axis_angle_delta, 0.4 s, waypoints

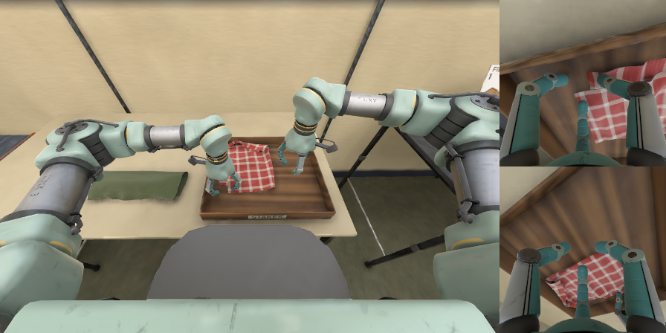R 480 -152 90, 0 0 -100, -53 85 0, 44, tips 0 -30 147, 26 15 147, -26 15 147. L 434 92 25, 0 0 -100, 95 31 0, 51, tips 0 33 146, 29 -17 146, -29 -17 147. Base. Head 0 50. Camera 103 0 531, 64 0 -77, 0 -100 0

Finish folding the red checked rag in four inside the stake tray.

right position: 0.0 -0.1 0.0; thumb: 0.0 0.0 0.0; index: 0.1 0.0 0.0; middle: 0.0 0.0 0.0
left position: 0.0 -0.1 -0.4; gripper: 5.1; thumb: 0.0 0.0 0.0; index: 0.1 0.0 0.0; middle: -0.1 -0.1 0.0
base: 0.0 -0.1 0.0
head: -0.5 -0.2
